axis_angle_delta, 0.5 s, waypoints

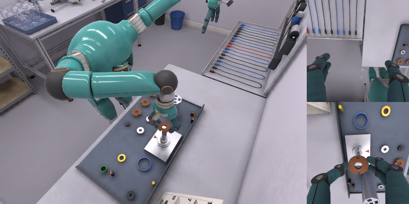R 568 -241 154, 1 1 -100, -100 -1 -1, 41, tips 0 -29 145, 12 28 146, -12 29 146. L 485 348 301, 0 0 -100, 0 -100 0, 126, tips 0 75 145, 12 -74 147, -12 -74 147. Base. Camera 748 -564 728, -38 54 -76, 83 55 -2

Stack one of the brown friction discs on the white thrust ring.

right position: 0.0 0.1 -3.9; rotation: 0.37 0.63 -0.68 0.7; gripper: 2.6; thumb: 0.0 1.6 -0.4; index: 0.0 -1.1 -0.3; middle: 0.0 -1.4 -0.3
base: 0.0 0.0 0.0
